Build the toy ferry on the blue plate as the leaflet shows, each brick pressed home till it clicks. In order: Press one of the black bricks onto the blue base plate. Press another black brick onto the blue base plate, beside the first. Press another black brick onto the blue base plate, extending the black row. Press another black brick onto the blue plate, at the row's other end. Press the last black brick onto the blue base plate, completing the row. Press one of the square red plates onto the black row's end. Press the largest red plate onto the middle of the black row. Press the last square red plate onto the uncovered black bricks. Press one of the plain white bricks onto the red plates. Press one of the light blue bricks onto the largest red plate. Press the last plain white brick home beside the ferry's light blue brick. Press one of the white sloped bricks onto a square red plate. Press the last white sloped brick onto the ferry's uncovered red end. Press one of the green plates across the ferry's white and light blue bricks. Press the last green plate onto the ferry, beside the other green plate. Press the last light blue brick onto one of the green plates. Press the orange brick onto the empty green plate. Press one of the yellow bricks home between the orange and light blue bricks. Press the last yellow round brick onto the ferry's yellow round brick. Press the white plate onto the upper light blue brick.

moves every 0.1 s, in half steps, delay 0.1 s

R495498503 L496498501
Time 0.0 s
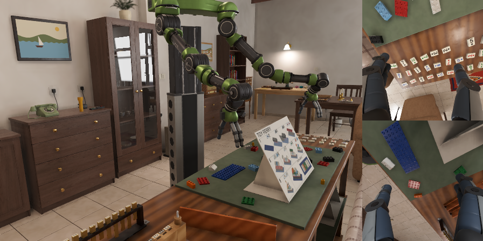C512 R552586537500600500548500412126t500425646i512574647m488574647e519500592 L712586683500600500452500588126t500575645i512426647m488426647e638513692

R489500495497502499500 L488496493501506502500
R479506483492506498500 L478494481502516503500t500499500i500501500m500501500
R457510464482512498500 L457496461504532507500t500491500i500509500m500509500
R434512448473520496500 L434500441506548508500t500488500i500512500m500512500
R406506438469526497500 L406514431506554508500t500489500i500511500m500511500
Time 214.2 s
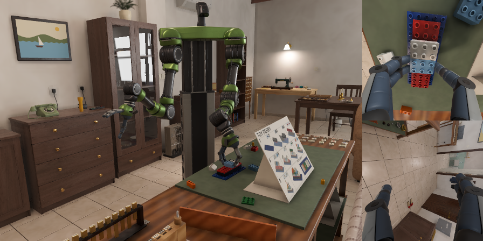C512 R410577580453552429470415457126t500425646i512574647m488574647e471576675 L558624564500600502575501434042t500529644i512470646m488470646e572556656

Lt500502500i500498500m500498500
Lt500503500i500497500m500497500
L499498503t500504500i500497500m500497500
Lt500507501i500495500m500495500
hold
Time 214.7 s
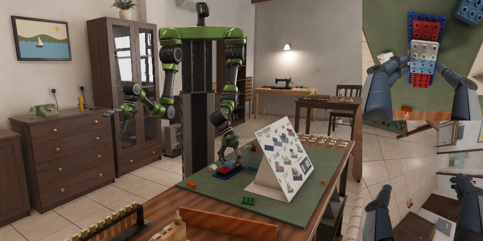C512 R410576580453552429470415457126t500425646i512574647m488574647e471576675 L558624564500600502575501434051t500534644i512466646m488466646e572556657

hold
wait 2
L502498503
L502494503
L502480503
L506466506501500502500
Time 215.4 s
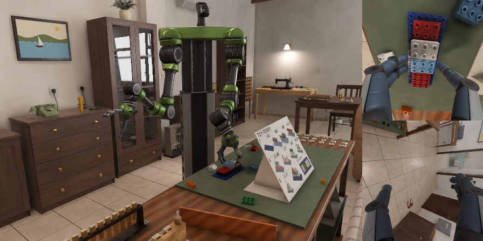C512 R410576580453552429470415457126t500425646i512574647m488574647e471576675 L558623564500600502575501434058t500538645i512463646m488463646e572557657

L529460519504494502500
L559464538508490504500
L591478560512484507500
L609490576516482509500
L621500583516482509500
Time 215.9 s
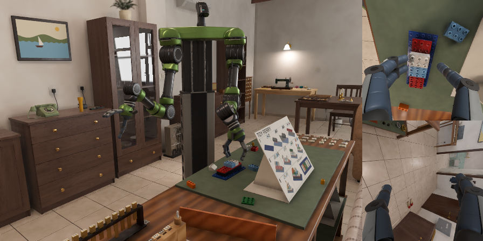C512 R410576580453552429470415457126t500425646i512574647m488574647e471576675 L571617573496600507580508440058t500538645i512463646m488463646e579563664

L622504585514482507500
L615506582512484507500
L607504577509486506500
L594504569508488504500
L584504561505490504500
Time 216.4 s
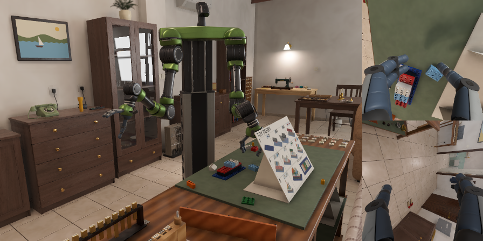C512 R410576580453552429470415457126t500425646i512574647m488574647e471576675 L595618589489598514585516450058t500538645i512463646m488463646e590570676

L577504557504492502500
L578504556504494502500
L590504562
L604506572501496502500
L617506581
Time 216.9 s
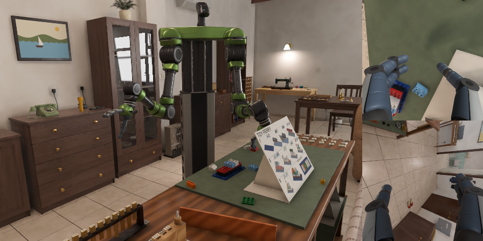C512 R410576580453552429470415457126t500425646i512574647m488574647e471576675 L613619602487598516587519455058t500538645i512463646m488463646e595574686

L620504586
L621504587497498499500
L620504588496500498500
L618504590494500494500
L617504592493500493500
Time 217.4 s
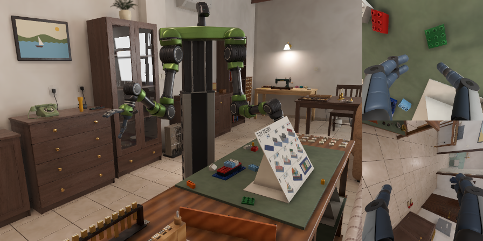C512 R410576580453552429470415457126t500425646i512574647m488574647e471576675 L639620620486598513588518455058t500538645i512463646m488463646e598577699

L616502593492498491500
L612504596491496489500
L611506597489494488500
L606508597488494486500
L596510590488494486500
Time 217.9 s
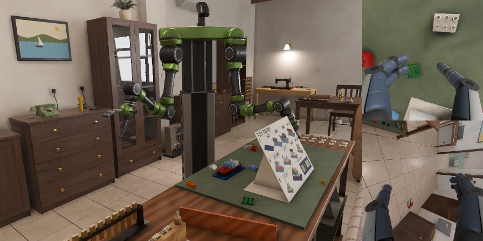C512 R410576580453552429470415457126t500425646i512574647m488574647e471576675 L663621640493600505590509457058t500538645i512463646m488463646e596578709

L580514579490494485500
L557518556492494488500
L533520535
L516516516
L504508507
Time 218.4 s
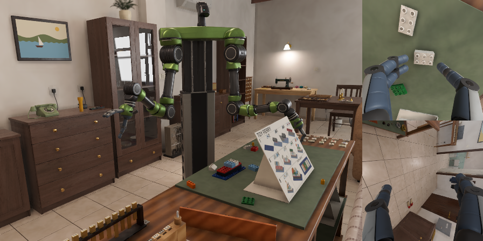C512 R410576580453552429470415457126t500425646i512574647m488574647e471576675 L675625651499600500592501460058t500538645i512463646m488463646e593578713

hold
hold
L499498503499500498500
hold
hold
hold
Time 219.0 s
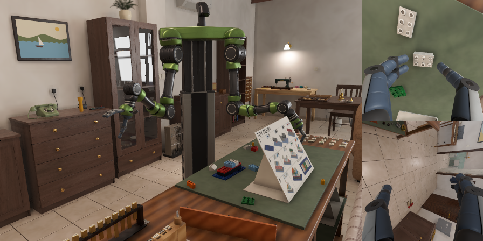C512 R410576580453552429470415457126t500425646i512574647m488574647e471576675 L675625651500600500592500460058t500538645i512463646m488463646e593578713

hold
hold
L498502501
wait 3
L502508499
L502516499
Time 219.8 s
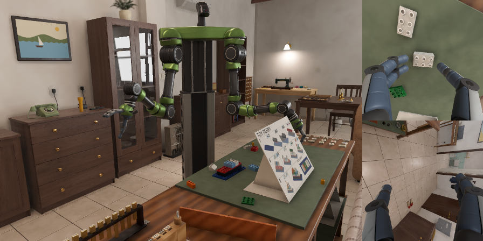C512 R410576580453552429470415457126t500425646i512574647m488574647e471576675 L675625651500600500592500460058t500538645i512463646m488463646e593578713

L502524499
L503528501
L501528502
L501522502
hold
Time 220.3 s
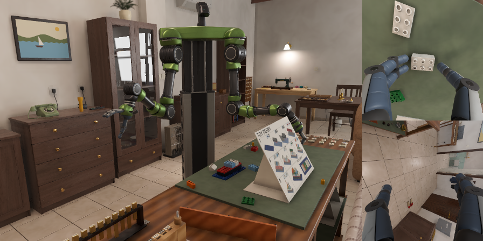C512 R410576580453552429470415457126t500425646i512574647m488574647e471576675 L675631651500600500592500460058t500538645i512463646m488463646e593578713

hold
hold
L499500503t500496500i500504500m500504500
Lt500495500
Li500505500m500505500
Lt500495500i500504500m500504500
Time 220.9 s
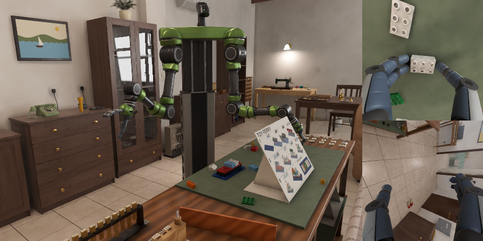C512 R410576580453552429470415457126t500425646i512574647m488574647e471576675 L675632651500600500592500460052t500535645i512466646m488466646e593578713

Lt500495500i500504500m500504500
Li500504500m500504500
Lt500501500i500504500m500504500
Lt500495499m500503500
Lt500484496i500510498m500510498
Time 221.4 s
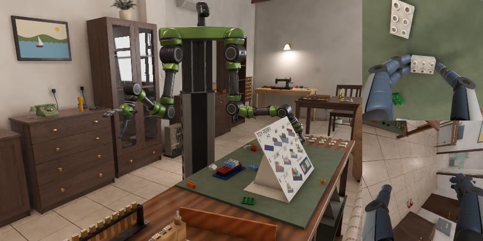C512 R410576580453552429470415457126t500425646i512574647m488574647e471576675 L675632651500600500592500460045t500532645i512470646m488470646e593578713

Lt500474491i500517495m500517495
Lt500473490i500520494m500520494
Lt500474491i500521494m500521494
Li500522494m500522494
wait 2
L501480502
L495460496501500502500
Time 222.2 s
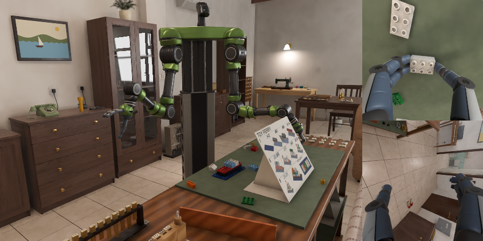C512 R410576580453552429470415457126t500425646i512574647m488574647e471576675 L675632651500600500592500460041t500529644i512470646m488470646e593578713

L477444472503500505500
L449444445507500510500
L423452417511500512500
L402462404513500515500
L390474398513498515500
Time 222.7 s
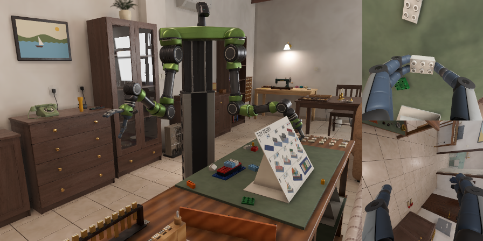C512 R410576580453552429470415457126t500425646i512574647m488574647e471576675 L668622643496600503591505460041t500528644i512470646m488470646e595578710

L383482398511496517500
L380488400509494513500
L378490404509494511500
L377492407508494509500
L377494409507494507500
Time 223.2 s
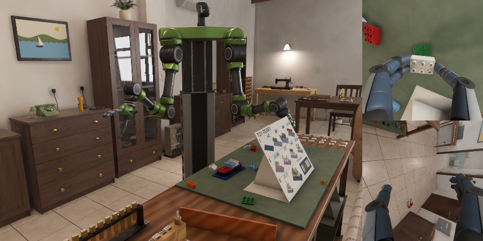C512 R410576580453552429470415457126t500425646i512574647m488574647e471576675 L641618620486598512592517464041t500528644i512470646m488470646e599576696

L380496414506494506500
L382496418
L382494420
L383494422500502500500
L393494430499504498500
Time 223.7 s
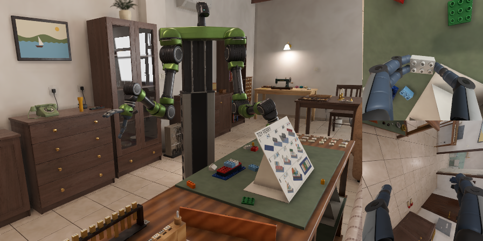C512 R410576580453552429470415457126t500425646i512574647m488574647e471576675 L615617601483597515592521467041t500528644i512470646m488470646e595572682

L407494437499506498500
L419494444496508498500
L420494445496510498500
L412494441494514499500
L402492433493516497500
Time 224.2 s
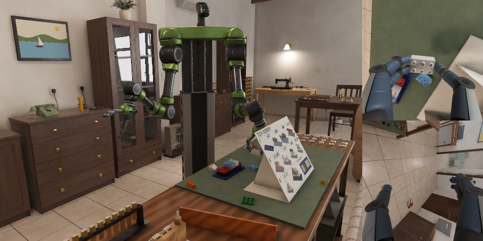C512 R410576580453552429470415457126t500425646i512574647m488574647e471576675 L595617587486598515591518462041t500528644i512470646m488470646e589568671

L389490425491520497500
L379490417488524493500
L372490417487528492500
L372490417486530493500
L382492425486528493500
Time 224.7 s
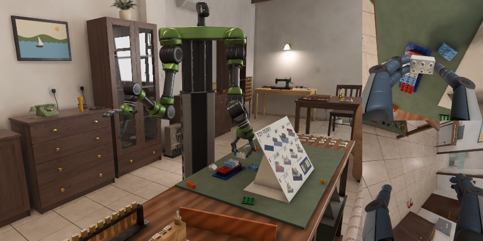C512 R410576580453552429470415457126t500425646i512574647m488574647e471576675 L570615570493599511584512446041t500528644i512470646m488470646e577558657

L399496435484524494500
L431504455488518496500
L461512473492510498500
hold
L496506498497502499500t500476492i500522493
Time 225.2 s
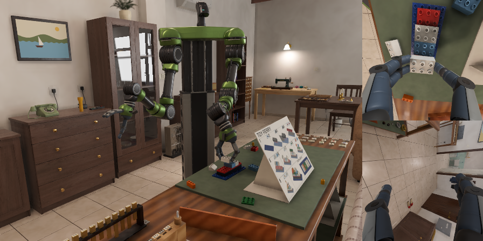C512 R410576580453552429470415457126t500425646i512574647m488574647e471576675 L553616558498600504575504434041t500528644i512470646m488470646e569549650

hold
hold
L502498503498500501500
hold
hold
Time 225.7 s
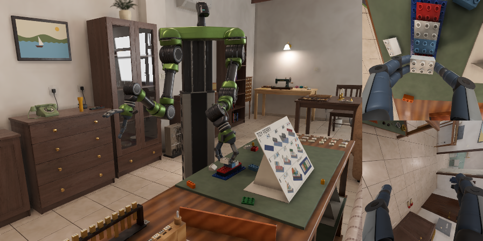C512 R410576580453552429470415457126t500425646i512574647m488574647e471576675 L553617558498600502575503434041t500529644i512470646m488470646e569549650

hold
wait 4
L504496502
hold
hold
hold
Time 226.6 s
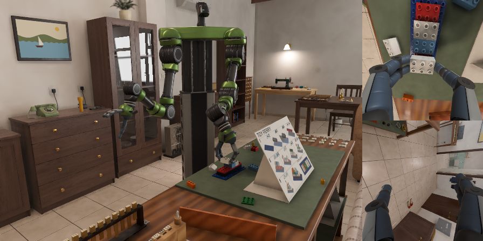C512 R410576580453552429470415457126t500425646i512574647m488574647e471576675 L553616558498600502575503434041t500529644i512470646m488470646e569550650

L499506503
L499514503
L499522503
L501524504
L502522503498500501500
L504518502
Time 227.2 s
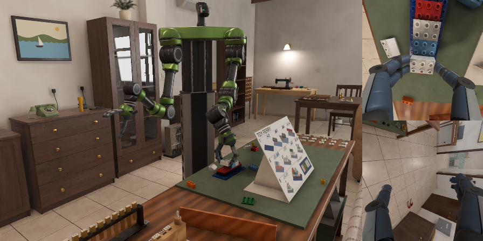C512 R410576580453552429470415457126t500425646i512574647m488574647e471576675 L553620558498600502575503434041t500529644i512470646m488470646e569549649

L507512500
L507508500
L506504501
L503502505
L502500506
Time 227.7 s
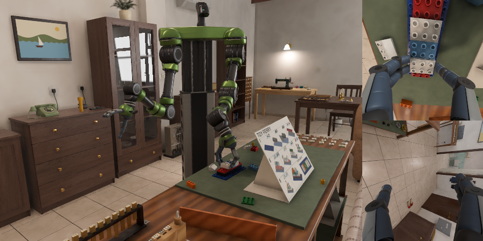C512 R410576580453552429470415457126t500425646i512574647m488574647e471576675 L553623558497600502575503434041t500529644i512470646m488470646e569549649

L500500507
hold
L501500502
L501506502
L501510502t500476493m500523493
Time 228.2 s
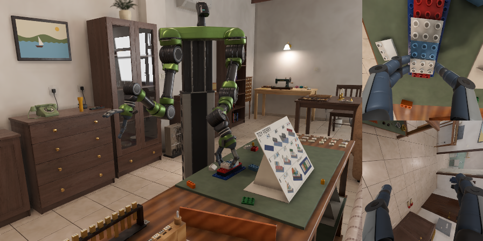C512 R410576580453552429470415457126t500425646i512574647m488574647e471576675 L553623558498600502575503434041t500529644i512470646m488470646e569549649

L502516503
L502522503
L503526505
L503530505
Lt500474491i500521495m500521495
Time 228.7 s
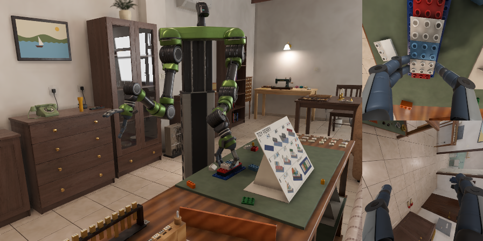C512 R410576580453552429470415457126t500425646i512574647m488574647e471576675 L553624558498600501575503434041t500529644i512470646m488470646e569548648

hold
hold
L502510503
L502498503t500481494i500516496m500516496
L501496502t500494498i500506499m500506499
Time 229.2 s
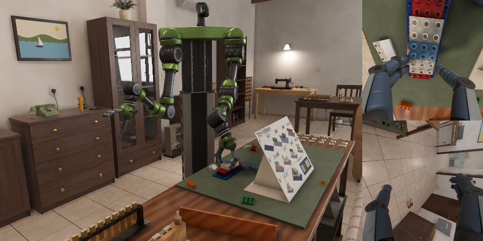C512 R410576580453552429470415457126t500425646i512574647m488574647e471576675 L553624558497600501575503434041t500528644i512470646m488470646e569548648

Lt500501500i500499500m500499500
Lt500502500i500499500m500499500
Lt500503500i500497500m500497500
L501498504t500504500i500497500m500497500
Lt500507501i500495500m500495500
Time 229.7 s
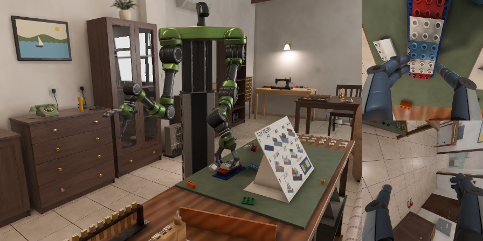C512 R410576580453552429470415457126t500425646i512574647m488574647e471576675 L553624558497600502575503434046t500531644i512467646m488467646e569548649

hold
Lt500505501
hold
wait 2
L502494503
L502482503
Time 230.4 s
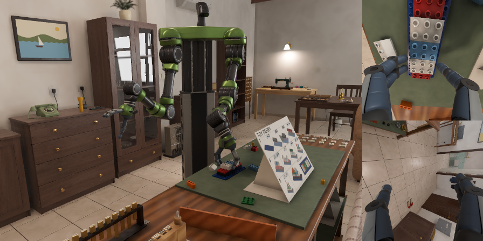C512 R410576580453552429470415457126t500425646i512574647m488574647e471576675 L553624558498600502575503434058t500538645i512463646m488463646e569548649

L506466501500498500500
L521452496497484502500
L542446487494470506500
L560452482491458508500
L566462480489454509500
